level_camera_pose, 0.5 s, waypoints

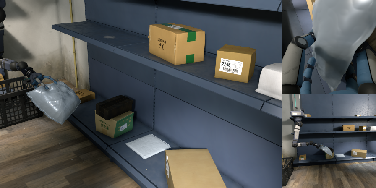R -605 724 1850, 76 47 -44, 7 63 78, 75, tips 0 -40 155, 37 25 151, 8 51 154, -62 0 152. Base. Camera 1217, 0 38 93, 100 -1 0
R349681712576547456507563578075t500500500i500500500m500500500r500500500 B500500500

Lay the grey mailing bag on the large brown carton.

R349681712577546455507563577061t500532491i480485498m492479498r519500500 B499483499
